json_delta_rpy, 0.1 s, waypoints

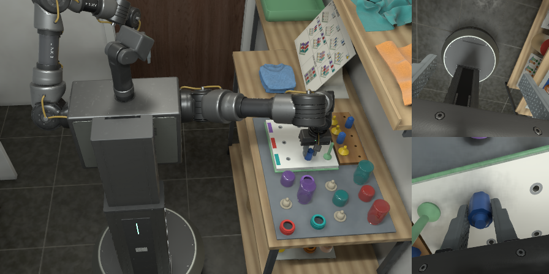R 43 -685 69, 0 1 -100, 1 100 1, 29. L 387 -10 286, 0 0 -100, 0 -100 0, 110. Base. Camera -1014 -150 1458, 64 -7 -76, -9 -100 2

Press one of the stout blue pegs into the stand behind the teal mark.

{"right": {"position": {"x": -0.4, "y": -1.5, "z": 1.8}, "rotation": {"roll": -0.9, "pitch": 0.0, "yaw": -0.1}, "grip": 0.00}, "left": {"position": {"x": 0.9, "y": 1.1, "z": -0.6}, "rotation": {"roll": -0.1, "pitch": 0.0, "yaw": 0.0}}, "base": {"forward": -0.1, "left": 0.1, "turn_left": 0.0}}
